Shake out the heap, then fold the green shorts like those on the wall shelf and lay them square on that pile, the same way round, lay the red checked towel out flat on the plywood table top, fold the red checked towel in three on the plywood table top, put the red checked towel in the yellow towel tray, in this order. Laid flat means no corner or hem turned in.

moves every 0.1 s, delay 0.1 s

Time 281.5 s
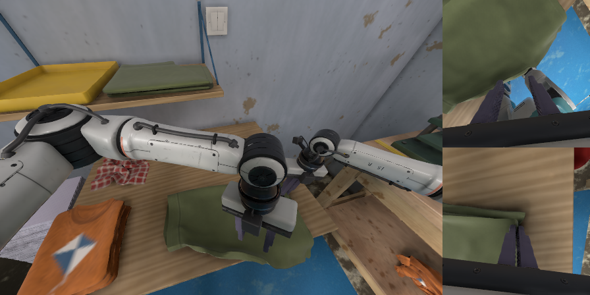C543 R561634323488599501599512500004e622561270 L520607274508599488590487458051e439538292 E494543

hold
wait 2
R500503501
R501500503
R502498508
R503496512500499499490
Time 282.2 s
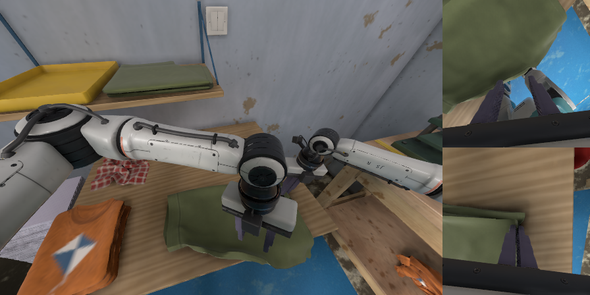C543 R561634324488599500599512500004e621561270 L520607274508599488590487458051e439538291 E494543

R504495516500498498500
R503496518500498498500
R502498520500498498500
R500499521501497497500
R499499522501497497500
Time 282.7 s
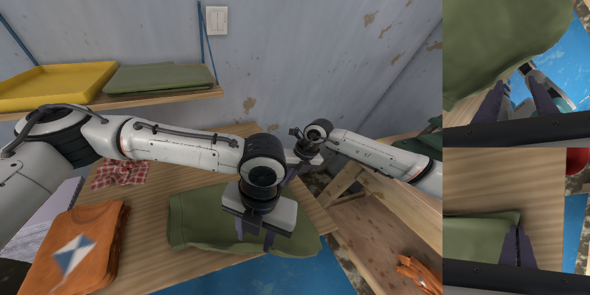C544 R562632333490600499599510503004e617561275 L520607274508599488590487458051e439538291 E494543

R499500520501498498500
R499501519501498498500
R498501516501498498500
R498501513501499498500
R499501510
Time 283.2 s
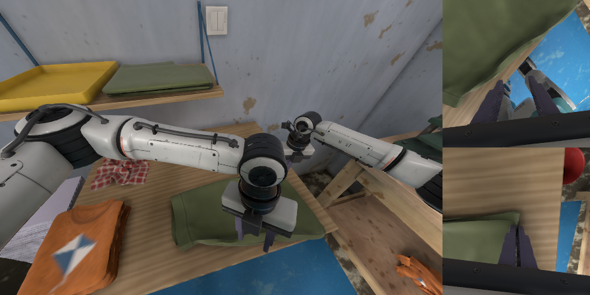C544 R561632343494600499600506508004e610562282 L520607274508599488590487458051e439538291 E494543

hold
R500500502
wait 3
R499500501
R498500501 B500500498
R498500501500499500500 L501500500 B500500495
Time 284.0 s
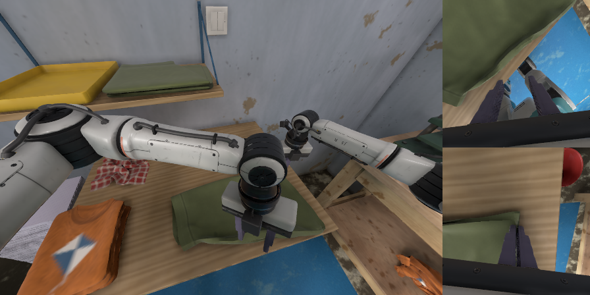C544 R560632345495600500600505508004e608562284 L520607274508599488590487458051e439538291 E494543

R498500501 L502500500500501501500 B500500493
R496500502500499500500 L503500499 B500500492
R494501503500499499500 L502500499500501500500 B500500490
R493501504500498499500 L502500500 B500500487
R491500504500498500500 L502500500500501500500 B500500485
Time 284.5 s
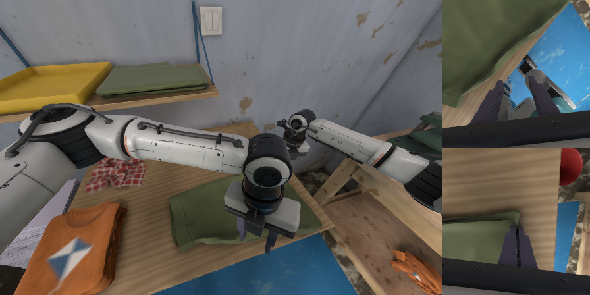C544 R558632346494600499599506509004e606562285 L521607274507599488589488457051e441538292 E494543

R489500504500498500500 L503500499 B500500483
R487500505500497500500 L503500499500501500500 B500500482
R484500506500497500500 B500500481
R483500507500497500500 L501500500500501500500 B500500480
R482500507500496499500 L501500499 B500500478
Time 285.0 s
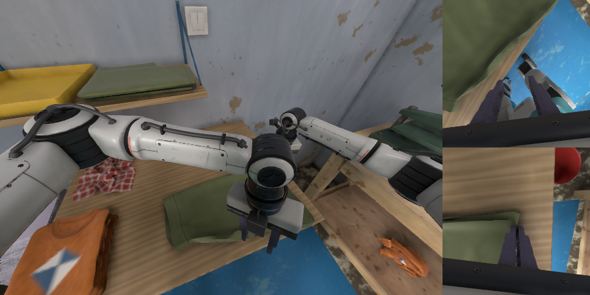C544 R551632349494600499599506514004e600563289 L522607274507599488589488455051e442538291 E494543

R481500506501496499500 L502500499 B500500477
R479500506501496500500 B500500477
R478500507500495500500 B500500477
R477500507500495500500 B500500477
R477500506500496500500 L500500500500501499500 B500500477
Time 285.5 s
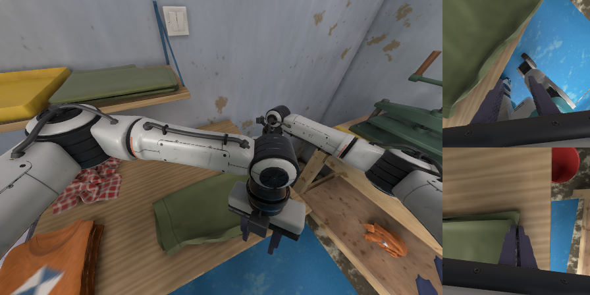C544 R540632352495600498597505522004e591563294 L522607273507599488588488455051e443538291 E494543

R477500506501496500500 B500500477
R477500505501495500500 L500500500500500500500 B500500477
R478500505500495500500 B500500477
R478500505500496500500 B500500478
R478500504501496499500 B500500480
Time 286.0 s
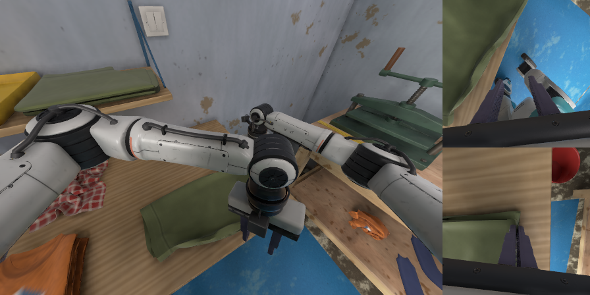C544 R527632355495600498595506531004e579562299 L522607273507599488588488454051e443538291 E494543

R478500503501496499500 L499500501 B500500482
R479500503500496500500 L498500501500499500500 B500500483
R480500502500496500500 B500500484
R482500502500496500500 L499500500 B500500486
R484500502500497500500 L498500500500499500500 B500500488
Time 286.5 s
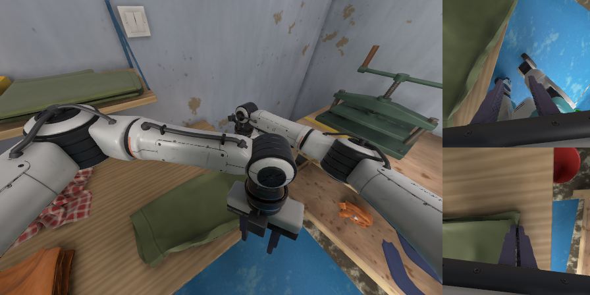C544 R516632356495600498592505538004e568561301 L522607273507599488588488455051e442538291 E494543

R485500501500497500500 L498500501 B500500490
R487500501501497500500 L498500501 B500500492
R489500501501498500500 L498500501500499500500 B500500494
R491500501 L498500500 B500500496
R493500500500499500500 L498500500500499500500
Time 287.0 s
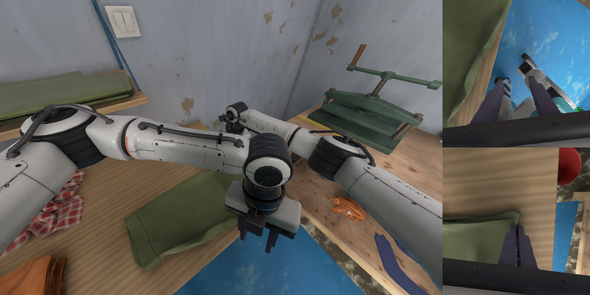C544 R508632357496600498590505543004e560560302 L521607274508599488589488456051e441538291 E494543

R494500500 L497500501
R496500500500499500500 L498500501500499500500
R497500501
L500500500
hold
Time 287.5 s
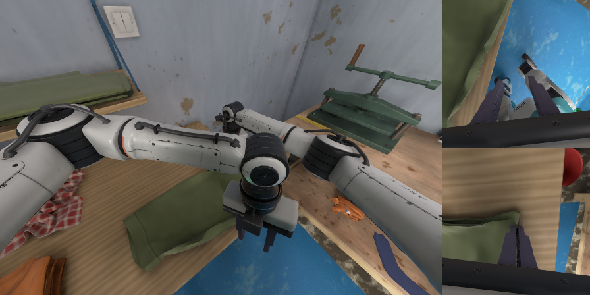C544 R506632357496600497590505544004e557560302 L520607274508599488590488458051e440538291 E494543

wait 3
L499501501500499500500
L497503503500497500506
L494504504499493501500
L493505504499490502514
L492506505499488502500
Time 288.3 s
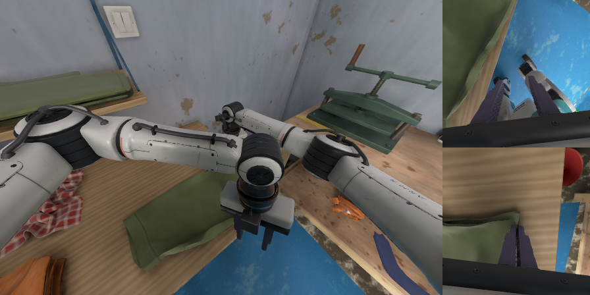C544 R505632357495600497590505544004e557560302 L519608275508599488592488462051e438538291 E494543

L491507507499487502521
L490508508499487502500
L489508507499487502507
L489507507499486501500
L490507507499486501507
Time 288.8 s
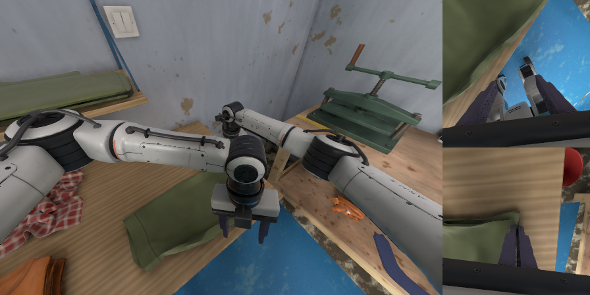C544 R505632357495600497590505544004e557560302 L513612278507599488599491486079e434540291 E494543

L490508507499487502500
L490508507499487502508
L490508507499486502500
L490508507499486502507
L490509508499486502500
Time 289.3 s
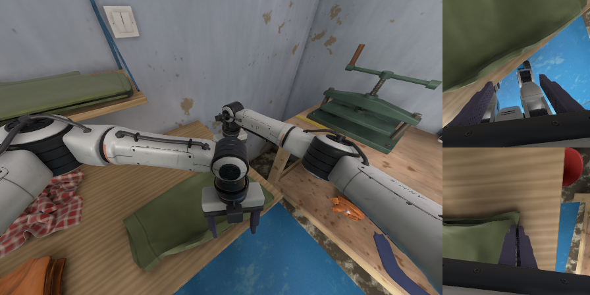C544 R505632357495600497590505544004e557560302 L508616282507599488599494510094e428542290 E494543

L491510507499487502504e494500499
L491512506499487502500
L492513506499486502504
L494513505499488502500
L495513504500490501500
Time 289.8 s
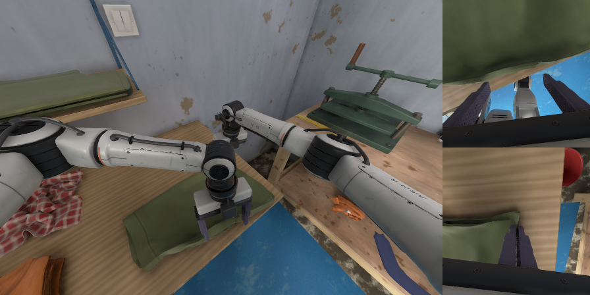C544 R505631357495600497590505544004e557559302 L503621285507599488594498535109e424543289 E494543

L496510503500493501500
L497507502500496501500
L499504501500498500500
hold
hold
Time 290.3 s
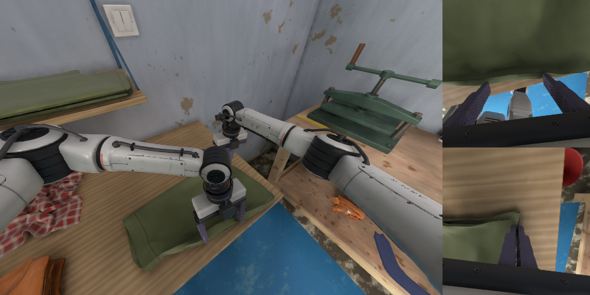C544 R505631357495600497590505544004e557559302 L501626287507599488587500549109e423546289 E494543

hold
L499501501
L499503501
L499506501
L499508501
L500508499
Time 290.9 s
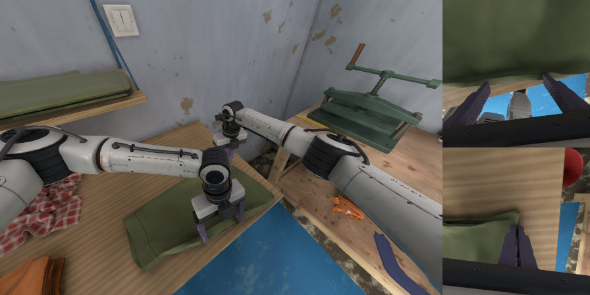C544 R505631357495600497590505544004e557559302 L501628288507599488587500549109e422546289 E494543

L501508497
L503508495
L504506493
L504504491
L505503490
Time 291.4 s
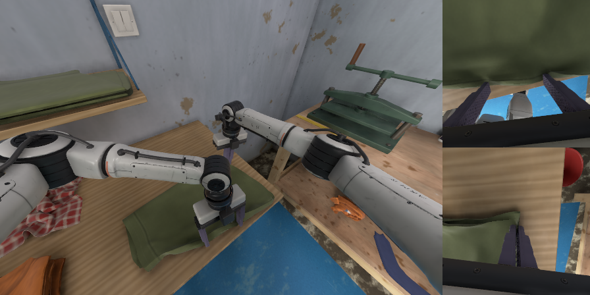C544 R505631357495600497590505544004e557559302 L502632286507599488587500549109e424549289 E494543

L505502490
L505501491
L505500492
L505500493
L503500494
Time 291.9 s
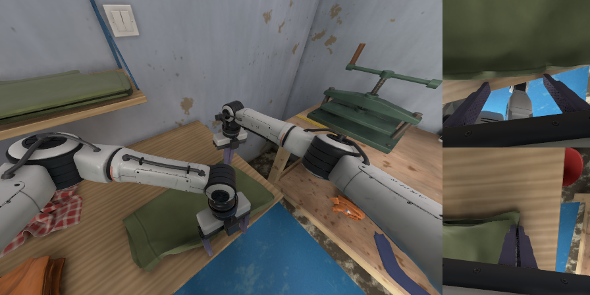C544 R505631357495600497590505544004e557559302 L504633281507599488587500549109e426550289 E494543

L502500496
L501500498
L501500499
hold
hold
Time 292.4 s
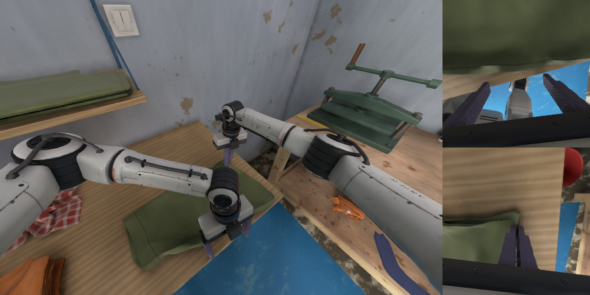C544 R505631357495600497590505544004e557559302 L505633279507599488587500549109e427550289 E494543

R501500500500500500510 L499495500
R501499501500500500528 L498489500500500500494
R502496501 L495485502500502500500
R502494501500500500530 L493483503501506500487
R503492502 L491482504502511500500e494485500
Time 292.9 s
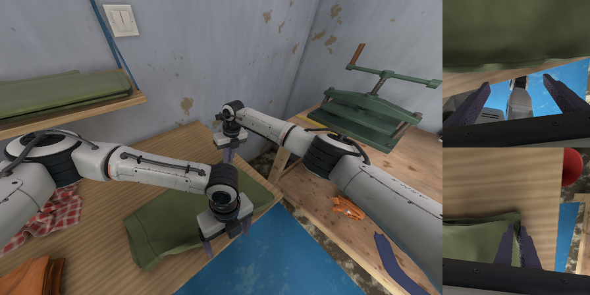C544 R506631357495600497590505544012e558559302 L505629279507599488588500548109e426548289 E494543

R504489502500500500503 L489481506503515500481e495481500
R505488502 L488483508503517500500e491485499
R505489501 L487485509503517500497
R506489502500499499500 L487488510503517500500
R507491501500498499504 L487492509502518501496
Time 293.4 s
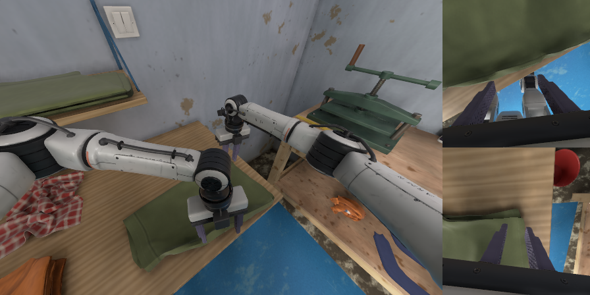C544 R508627358495600497590505544036e560557302 L499621282505600491597498525087e421541289 E494543

R509492500500498499500 L488494510502518501500
R510493499501498499503 L488495511502517500497
R510493500501498499500 L487496511502517500500
R509493500500498499500 L487497511502517501496
R509493499500498499500 L488497511502517501500
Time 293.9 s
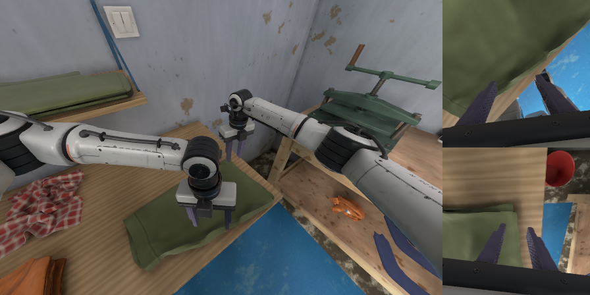C544 R513622358497600499588503547043e564555303 L491616288502600495599498488080e416539287 E494543

R510493499501498499505 L488496511502517500497
R510493500501498499500 L488496511502517500500
R509494500500498499500 L488496511503518500497
R509495499500498499500 L489497511503518501500e493493497
R509495498500498499503 L490498511502517501500e493493497
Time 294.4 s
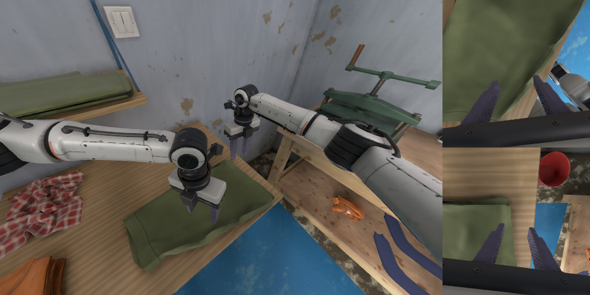C544 R518618358499600500586501551048e569553303 L485614294500600499590499456070e411537285 E494543

R507496497500498499500 L491499511501517500500
R505498496500497500500 L492499510500517500496
R504499495500497500500 L494500509500517500500
R505500494500497500503 L495501510500517500500
R505501494500497500500 L495501510500518500500
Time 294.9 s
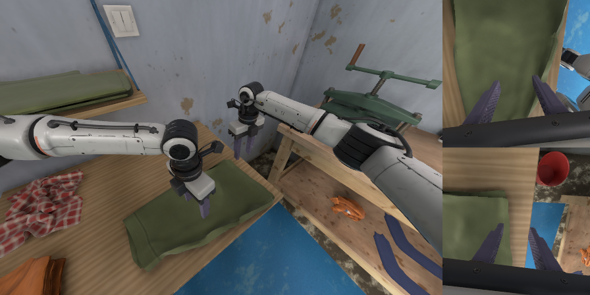C544 R522615356500600500584500555051e573553302 L480613299500600500571500429066e407535284 E494543

R504501494500497500500 L495501510500518500495
R504500494499497500500 L495501510500517500500
R504500494499497500503 L495501510501517500500
R504500494500497500500 L495501510501518500500
R504500494500497500500 L495501510500518501496
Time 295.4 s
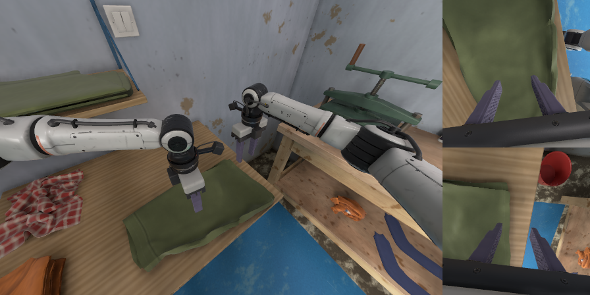C544 R524616353500600500580500560057e578553301 L477614305500600500543500410061e406536283 E494543

R504500494500496500500 L495500510500517501500e500497500
R504500494500496500500 L495500509500517500500e498496499
R504500495500497500500 L495501508500515500500
R503500496499498500503 L496501507500513500500
R502500497499499500500 L497501506501510500500
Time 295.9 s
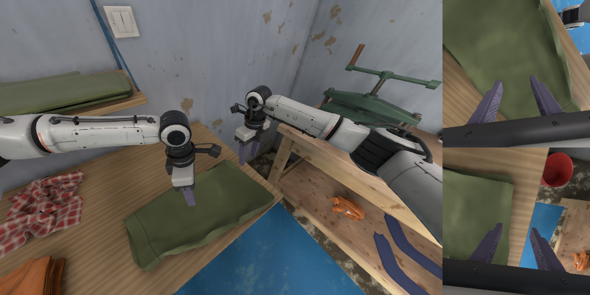C544 R526616350500600500576500565057e582554300 L474614310500600500513500401057e405536283 E494543

R501500498500499500500 L498500505501506500500
R501500499
hold
hold
hold
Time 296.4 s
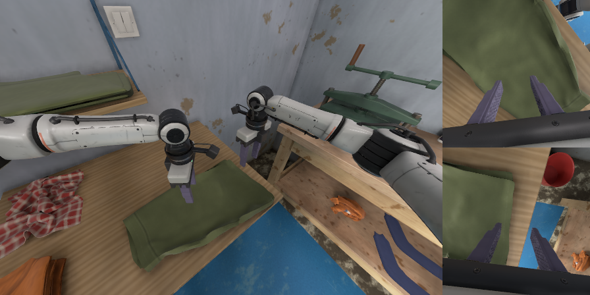C544 R527616349500600500575500566060e583554300 L474615312500600501502501400057e405536283 E494543

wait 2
B500500496
B500500483
B500500465
R502500500 L502500500 B500500449
B500500440
